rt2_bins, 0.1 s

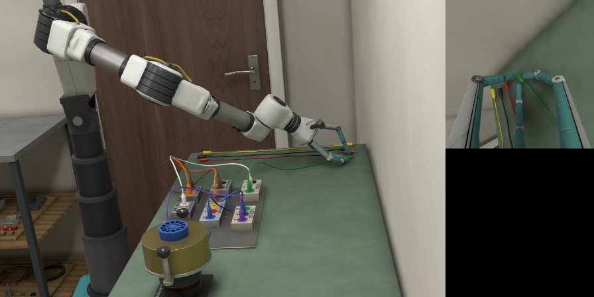R 831 -182 14, 74 21 -64, -62 -19 -77, 19, tips 0 -17 199, 14 6 199, -13 6 199. Base. Camera 516 -1955 664, -3 95 -31, 99 0 -11

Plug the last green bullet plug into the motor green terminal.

0 128 128 128 128 128 128 245 128 130 128 114 119 123 142 119 123 128 128 128
